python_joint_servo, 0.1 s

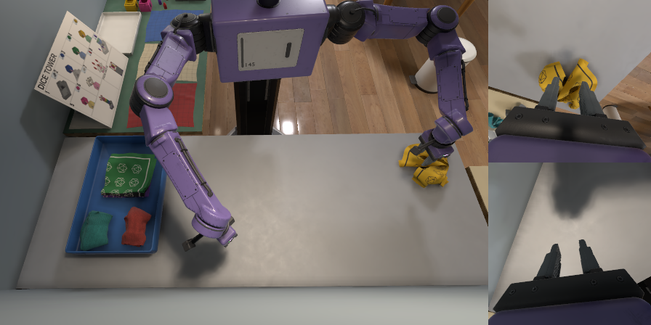R joints 103 22 55 58 -37 -82 -80, 645 -192 938, 2 6 -100, -76 -65 -5, 37. L joints 68 89 99 100 49 93 -98, 434 544 906, 3 19 -98, -99 -12 -5, 40. Torso joints 779. Base. Camera 783 -132 1757, -42 3 -91, 9 100 -1
right.servo_j([1.793, 0.383, 0.954, 1.015, -0.638, -1.432, -1.391])
right.gripper.move(0.037)
left.servo_j([1.194, 1.558, 1.722, 1.738, 0.847, 1.628, -1.707])
left.gripper.move(0.040)
torso.move(0.779)
base.move(0.000, 0.000, 0.000)

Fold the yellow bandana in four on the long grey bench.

left.servo_j([1.208, 1.471, 1.725, 1.654, 0.853, 1.657, -1.560])
